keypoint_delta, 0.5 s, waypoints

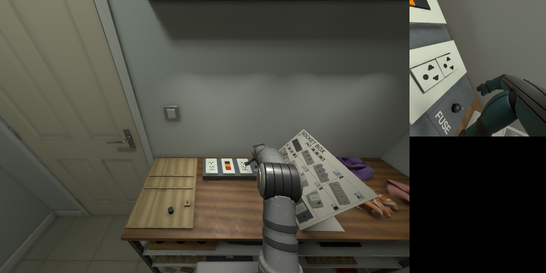R 320 592 590, 41 91 1, -2 0 100, 81, tips 13 -10 103, 20 88 105, 6 89 105. Base. Camera 677, 0 57 82, 100 0 0

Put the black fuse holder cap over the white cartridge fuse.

R453469488500501526488503482t500515501i501488501m500483500 B500499500
